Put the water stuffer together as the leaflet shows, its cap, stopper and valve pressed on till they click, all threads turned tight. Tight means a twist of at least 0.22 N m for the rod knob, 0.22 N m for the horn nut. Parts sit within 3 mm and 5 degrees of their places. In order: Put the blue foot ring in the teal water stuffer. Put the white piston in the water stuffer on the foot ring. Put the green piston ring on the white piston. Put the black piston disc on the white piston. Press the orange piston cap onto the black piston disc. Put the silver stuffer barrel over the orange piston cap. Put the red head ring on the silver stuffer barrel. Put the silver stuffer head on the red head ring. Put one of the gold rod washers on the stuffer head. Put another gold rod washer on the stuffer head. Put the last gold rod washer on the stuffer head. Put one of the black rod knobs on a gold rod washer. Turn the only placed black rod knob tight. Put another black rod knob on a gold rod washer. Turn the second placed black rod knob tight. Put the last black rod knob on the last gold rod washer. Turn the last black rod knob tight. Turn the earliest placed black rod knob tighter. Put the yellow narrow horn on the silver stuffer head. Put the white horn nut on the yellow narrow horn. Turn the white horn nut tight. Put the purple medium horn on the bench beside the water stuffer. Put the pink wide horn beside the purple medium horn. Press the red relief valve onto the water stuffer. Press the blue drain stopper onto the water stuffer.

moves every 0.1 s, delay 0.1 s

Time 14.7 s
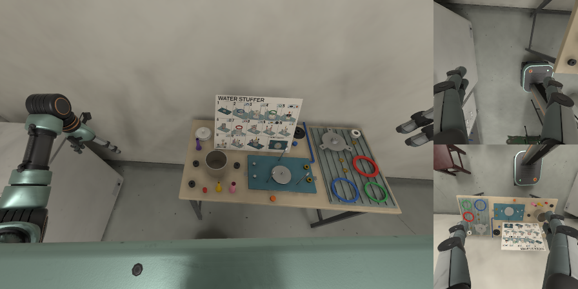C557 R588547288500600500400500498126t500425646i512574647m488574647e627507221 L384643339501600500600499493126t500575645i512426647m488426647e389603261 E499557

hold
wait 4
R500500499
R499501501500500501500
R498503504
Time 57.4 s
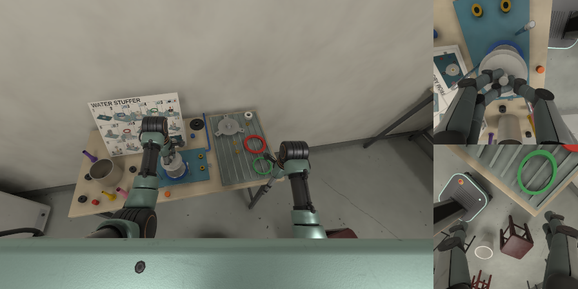C557 R560677321500600500564500577126t500425645i512573647m488574647e561626242 L446674344500600500500500400000t500510645i512489646m488505641e445621265 E500557

L500512499
L500511499
L500508499
L500506499
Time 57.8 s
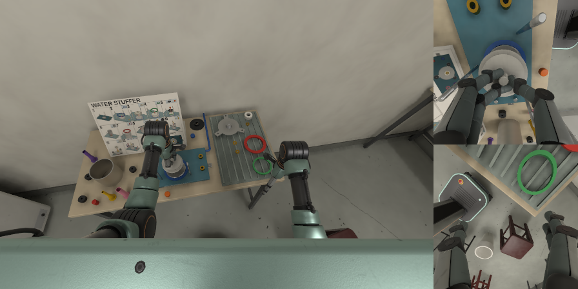C557 R560677321500600500564500577126t500425645i512573647m488574647e561626242 L445681344500600500500500400000t500510645i512489646m488505641e445621264 E500557

hold
L500500499
hold
L500500499
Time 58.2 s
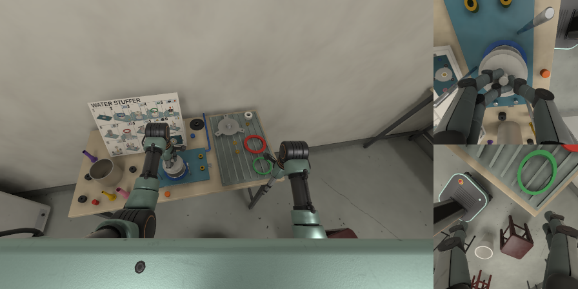C557 R560677321500600500564500577126t500425645i512573647m488574647e561626242 L445682344500600500500500400000t500510645i512489646m488505641e444621264 E500557

hold
hold
hold
L500499499500500497500
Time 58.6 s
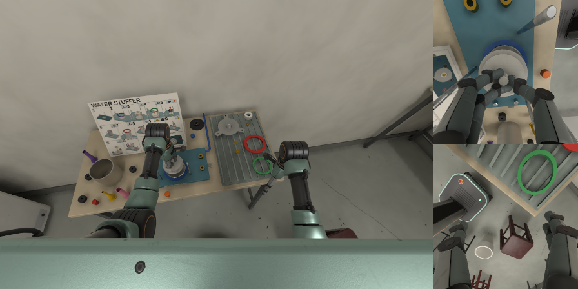C557 R560677321500600500564500577126t500425645i512573647m488574647e561626242 L445683344500600500500500400000t500510645i512489646m488505641e444621264 E500557

L499499498498500491500
L498501498497500489500
L497503499498500491500
L498503500499500495500
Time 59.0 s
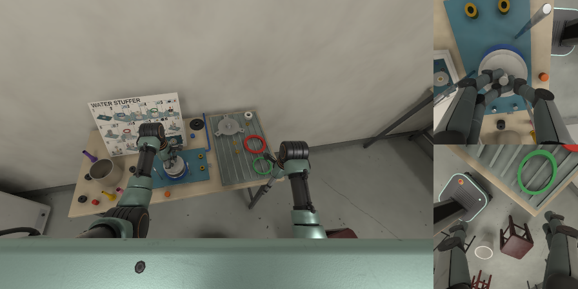C557 R560677321500600500564500577126t500425645i512573647m488574647e561626242 L445684344512599497500497400000t500510645i512489646m488505640e440621266 E500557

L500503499500500497500
L501504499
L500505498
L500498498
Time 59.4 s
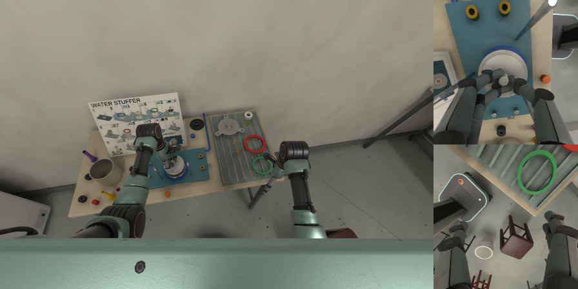C557 R560677322500600500564500577126t500425645i512573647m488574647e561626243 L445685345516599497499497400000t500510645i512489646m488506640e437621267 E500557

hold
hold
hold
hold
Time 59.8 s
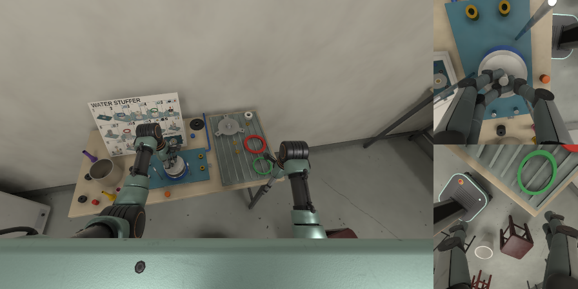C557 R560677321500600500564500577126t500425645i512573647m488574647e561626242 L445685344516599497499497400000t500510645i512489646m488506640e437621266 E500557

hold
hold
L500497498
L501496498500500501500
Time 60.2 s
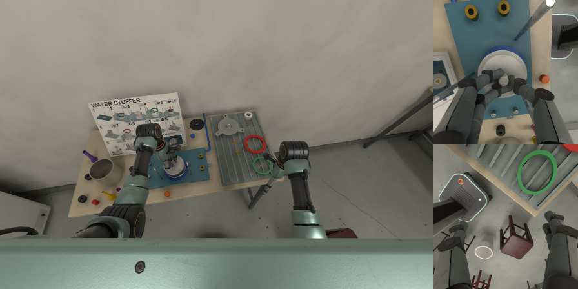C557 R560677321500600500564500577126t500425645i512573647m488574647e561626242 L445685344516599497499497400000t500510645i512489646m488506640e437621266 E500557

L501498498
L501501498
L500503499
L500504499
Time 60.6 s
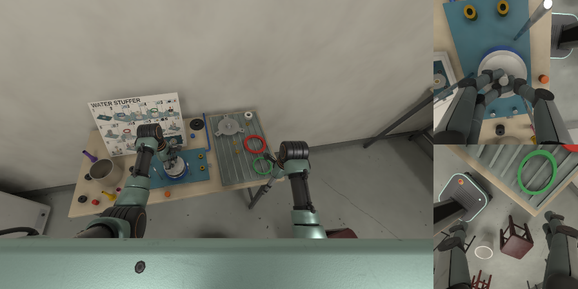C557 R560677321500600500564500577126t500425645i512573647m488574647e561626242 L446685344515599497499497400000t500510645i512489646m488506640e438621266 E500557

L500504499
L500504499
L500504499
L500504499
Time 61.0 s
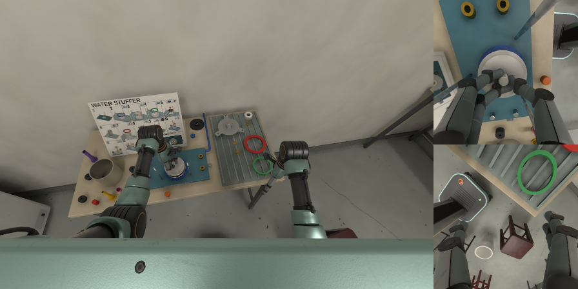C557 R560677321500600500564500577126t500425645i512573647m488574647e561626242 L446688344515599497499497400000t500510645i512489646m488506640e438621266 E500557

L500504499
L500504499
L500504499
L500504499
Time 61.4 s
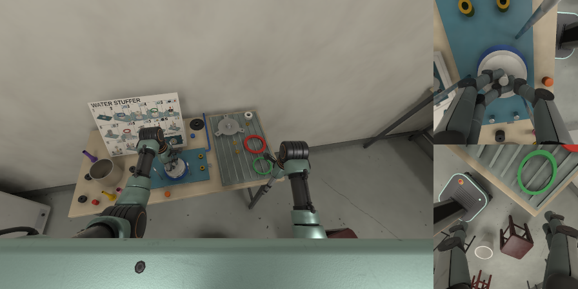C557 R560677321500600500564500577126t500425645i512573647m488574647e561626242 L446690344515599497499497400000t500510645i512489646m488506640e438621266 E500557

L500504499
L500504499
L500504498i500527485
L500503498
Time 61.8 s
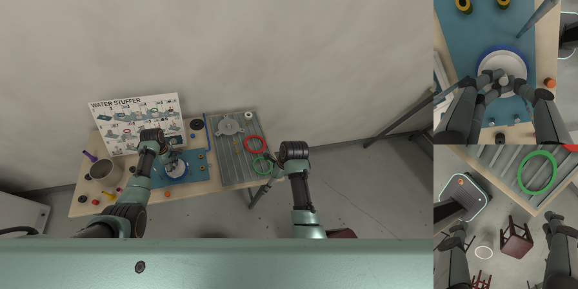C557 R560677321500600500564500577126t500425645i512573647m488574647e561626242 L446692344515599497499497400000t500510645i512490646m488506640e438620267 E500557

Lt500480489i500519492m500503499
hold
hold
Li500521491m500504498
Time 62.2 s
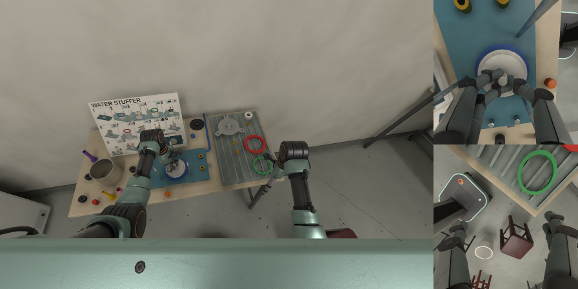C557 R560677321500600500564500577126t500425645i512573647m488574647e561626242 L446693344515599497499497400000t500509644i512488647m488505641e438621267 E500557

R500500502500501500500t500504500i500496500m500496500 L501501499t500486493i500517493m500503498
R499505513500505500500t500512500i500489500m500488500 L501500499t500495498i500506498m500501499
R498511527500509500500t500512500i500489500 Lt500501500i500499500m500499500
R497515538500513500500t500510499i500491499m500491499 L501499499t500502500i500498500m500498500
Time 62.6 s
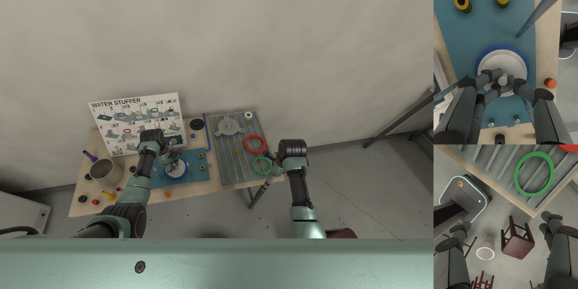C557 R560680328500600499569501572111t500435646i512563647m488563647e560626249 L446693344515599497499497400000t500510644i512486647m488504641e438621267 E500557

R497518545501515500500t500500501i500501500m500501500 Lt500503500i500498500m500496501
R497519547501516500500t500497500i500499500m500499500 L501498499t500504500i500497499m500495501
R497519543501515500500t500500499i500498500m500498500 L501496499t500508501i500493499m500479505
R498518529501511500500t500503499 L501487499t500508501i500493499m500473506
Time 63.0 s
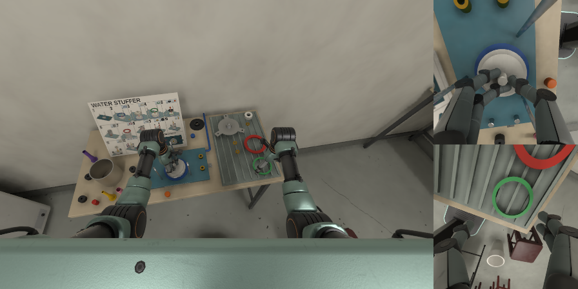C557 R559687345500600499582500557109t500436646i512562647m488561647e559622263 L446693343515599497499497400004t500513645i512483647m488502640e438621267 E500557

R499517514501506500500t500503500i500499500m500499500 L502480500i500494499m500471506
R500512504t500507501i500496500m500496500 L502482500i500499500m500476504
R500506500t500501501i500499500m500499500 L501489499i500502500m500493501
R500502498t500505501i500496501m500495501 Lt500501500m500505500
